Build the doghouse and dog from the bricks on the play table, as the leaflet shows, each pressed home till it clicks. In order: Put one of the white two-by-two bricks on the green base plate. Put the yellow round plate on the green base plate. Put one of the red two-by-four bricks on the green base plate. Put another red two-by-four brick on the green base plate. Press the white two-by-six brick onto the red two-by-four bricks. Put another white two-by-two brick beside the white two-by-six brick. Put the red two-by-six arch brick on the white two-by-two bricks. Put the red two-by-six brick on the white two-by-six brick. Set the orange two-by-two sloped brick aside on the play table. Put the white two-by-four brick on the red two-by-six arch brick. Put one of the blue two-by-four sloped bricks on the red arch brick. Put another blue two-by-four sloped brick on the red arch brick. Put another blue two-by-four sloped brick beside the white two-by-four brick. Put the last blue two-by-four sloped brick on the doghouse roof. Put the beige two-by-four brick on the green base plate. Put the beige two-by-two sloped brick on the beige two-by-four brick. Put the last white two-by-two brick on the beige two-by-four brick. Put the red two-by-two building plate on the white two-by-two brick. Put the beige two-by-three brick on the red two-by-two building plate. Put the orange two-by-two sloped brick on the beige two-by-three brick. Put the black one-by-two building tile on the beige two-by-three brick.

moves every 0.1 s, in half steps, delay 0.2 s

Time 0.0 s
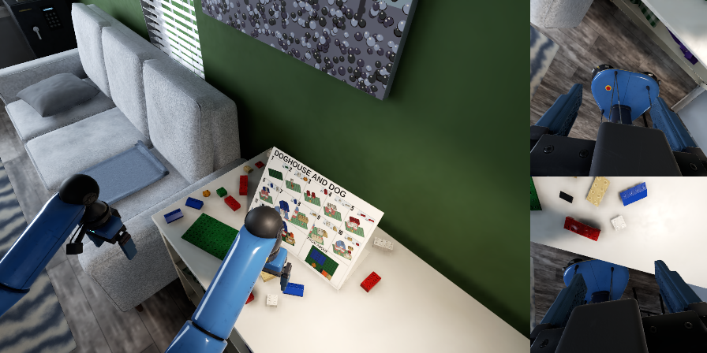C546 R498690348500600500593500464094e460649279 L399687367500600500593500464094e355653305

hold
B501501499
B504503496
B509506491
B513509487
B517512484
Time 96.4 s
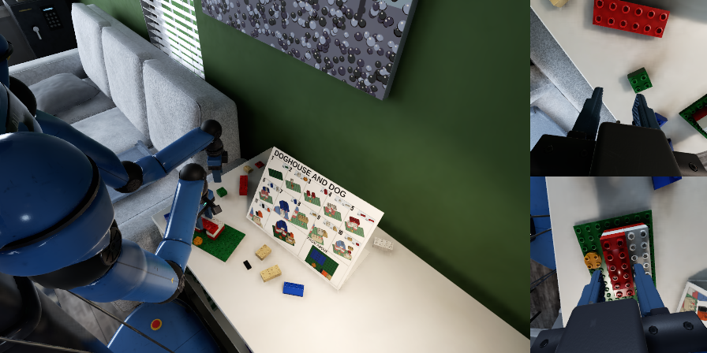C546 R447724416501600502554498584041e439676336 L455728475500600500501500400057e397669421

R585472429515536490500 L580498502
R587478425515536490500 L559508501
R586480427515536490500 L537516500
R586480430517536491500 L515514502
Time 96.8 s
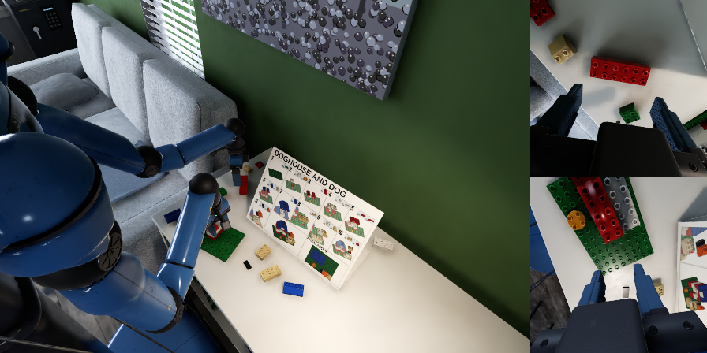C546 R465717401509599512573485566026e439679320 L473729476499600500501500400094e411659427

R592480433517538494500 L504504500
R596480437519538495500
R599480444522538494500
R606482452522536494500
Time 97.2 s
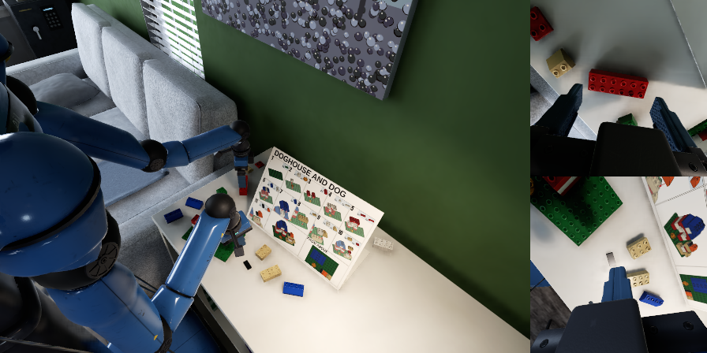C546 R485712386518596521588475541000e435680308 L475730476500600500501500400094e413658428

R610482461521536496500
R612480470523536497500
R614482478524536498500
R617484484524536498500
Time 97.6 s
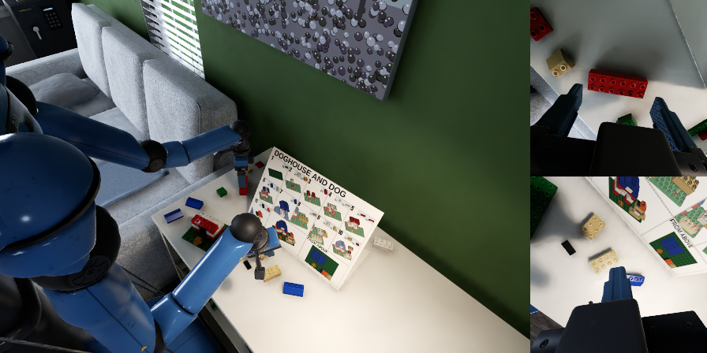C546 R508708377527591531594468510000e435680309 L475730476500600500501500400094e413658428

R618482491526534499500
R619482494527532501500
R619482497527532501500
R619482497527532501500
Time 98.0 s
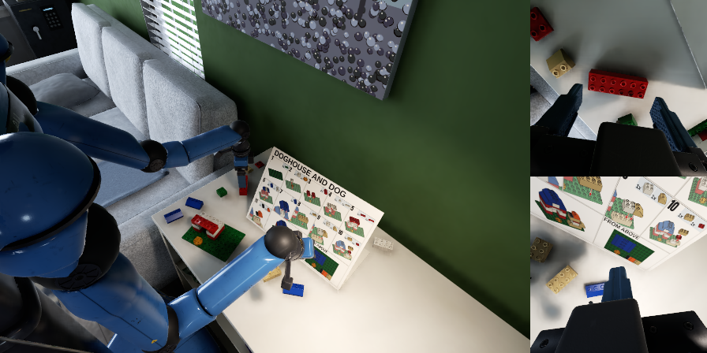C546 R537704375537583542593471476000e446679315 L475730476500600500501500400094e413658428

R618482496529530502500
R618482496529528505500
R618484496529528505500
R618490496529528505500
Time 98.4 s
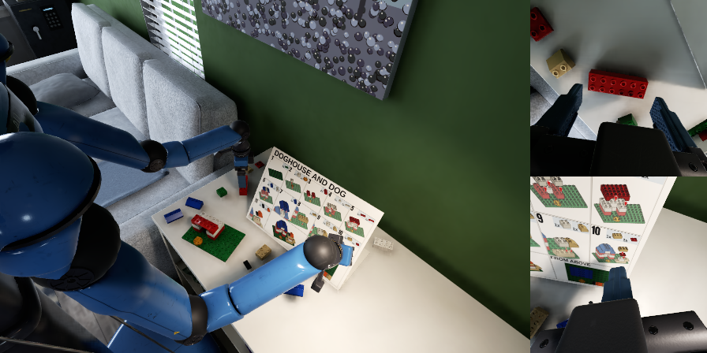C546 R563701374544575550586482452000e461676319 L475730476500600500501500400094e413658428

R613502496529528505500
R597528496527522506500
R576552495520516505500
R544556495512512502500
